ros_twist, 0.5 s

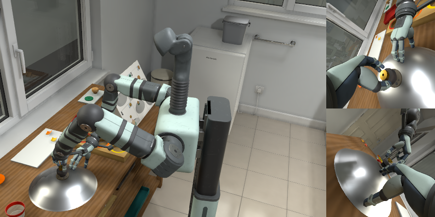R 482 -54 43, 23 44 -87, 39 77 50, 80, tips 13 -7 104, 20 86 105, 5 86 105, -8 34 56. L 525 38 115, 0 1 -100, -64 77 1, 36, tips 12 -15 104, 20 -65 105, 5 -64 105, -8 -34 51. Base. Camera 42 1144 1131, 5 -86 -51, -99 -10 7

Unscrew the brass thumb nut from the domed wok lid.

right_twist: {linear: {x: 0.000, y: 0.000, z: 0.000}, angular: {x: 0.00, y: 0.00, z: 0.00}}
right_gripper: {position: 0.065}
right_thumb: {thumb_x: 0.000, thumb_y: 0.000, thumb_z: 0.000}
right_index: {index_x: -0.002, index_y: 0.001, index_z: 0.000}
right_middle: {middle_x: 0.000, middle_y: 0.000, middle_z: 0.000}
right_ring: {ring_x: 0.000, ring_y: 0.000, ring_z: 0.000}
left_twist: {linear: {x: 0.001, y: 0.000, z: 0.000}, angular: {x: -0.02, y: 0.03, z: -1.98}}
left_gripper: {position: 0.037}
left_thumb: {thumb_x: 0.002, thumb_y: -0.002, thumb_z: 0.000}
left_index: {index_x: 0.000, index_y: 0.003, index_z: 0.001}
left_middle: {middle_x: 0.000, middle_y: 0.000, middle_z: 0.000}
left_ring: {ring_x: 0.000, ring_y: 0.000, ring_z: 0.005}
cmd_vel: {linear: {x: 0.000, y: 0.000}, angular: {z: 0.000}}
